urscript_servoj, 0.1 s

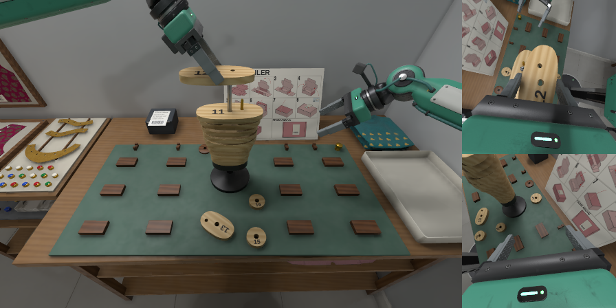R joints 91 61 -90 91 -57 58 -50, 665 -285 1030, 25 67 -70, 94 -34 1, 110. L joints 120 33 -98 92 134 -69 152, 579 33 1221, -1 -57 -82, -99 -8 6, 72. Torso joints 603. Base. Head 0 44. Camera 137 0 1398, 72 0 -70, 0 -100 0
servoj([1.5953, 1.0706, -1.5671, 1.5932, -0.9925, 1.0095, -0.8661]) # right
rq_move(0) # right
servoj([2.0931, 0.5835, -1.7075, 1.6022, 2.3435, -1.1983, 2.6482]) # left
rq_move(89) # left
set_torso([0.603])
set_base([0.000, 0.000, 0.0000])
set_head([0.0033, 0.7656])

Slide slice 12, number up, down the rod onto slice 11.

servoj([1.5961, 1.0706, -1.5671, 1.5937, -0.9928, 1.0098, -0.8651]) # right
servoj([2.0718, 0.5105, -1.7169, 1.4902, 2.3501, -1.2077, 2.6040]) # left
rq_move(112) # left
set_head([0.0058, 0.7670])
